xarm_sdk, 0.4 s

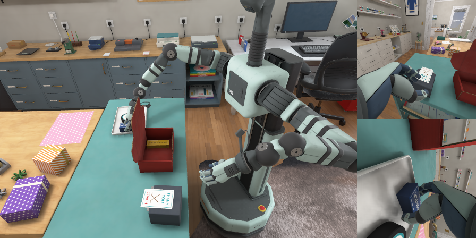R 647 -253 25, 53 -15 -84, 27 96 0, 54, tips 12 6 105, 20 72 106, 5 72 106, -8 34 55. L 443 330 210, 28 -69 -67, -93 -37 0, 32, tips 12 -17 105, 18 -61 105, 3 -62 105, -10 -62 102. Base. Camera 679 749 788, -26 -75 -60, -94 35 -4
right.set_servo_cartesian([647.1, -253.1, 24.9, -179.9, 33.3, 164.4])
right.set_gripper_position(566)
right.move_thumb(12.2, 6.0, 104.6)
right.move_index(20.0, 72.4, 105.7)
right.move_middle(5.3, 72.2, 105.6)
right.move_ring(-8.4, 33.6, 55.2)
left.set_servo_cartesian([443.2, 329.6, 209.6, -179.9, -48.2, -68.1])
left.set_gripper_position(340)
left.move_thumb(12.5, -16.7, 104.6)
left.move_index(17.6, -61.3, 105.1)
left.move_middle(3.5, -61.8, 105.1)
left.move_ring(-10.4, -62.2, 102.2)
base.move(0.0, 0.0, 0.0)

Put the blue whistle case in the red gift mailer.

right.set_servo_cartesian([646.9, -253.1, 25.1, -179.9, 33.4, 164.4])
right.set_gripper_position(425)
right.move_thumb(12.3, 12.6, 104.6)
right.move_index(19.9, 66.3, 105.7)
right.move_middle(5.3, 62.7, 105.7)
right.move_ring(-8.4, 33.8, 54.8)
left.set_servo_cartesian([443.0, 329.6, 209.7, -179.9, -48.1, -68.1])
left.move_thumb(12.3, -16.7, 104.7)
left.move_index(17.6, -61.7, 105.8)
left.move_ring(-10.4, -62.0, 102.2)
base.move(-0.1, 0.2, 0.0)
